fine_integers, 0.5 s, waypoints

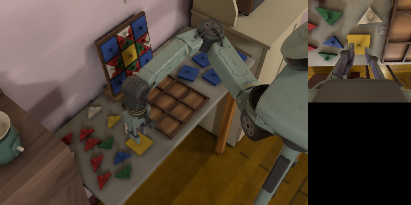R 574 227 68, 0 0 -100, -4 -100 0, 30. Base. Camera 56 736 1133, 41 -48 -77, -77 -64 -1
57432,22675,6818,-31385,639,-70,2958,0,0,0

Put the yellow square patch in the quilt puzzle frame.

57304,22829,4018,-31388,627,-71,2958,-38,-37,-1
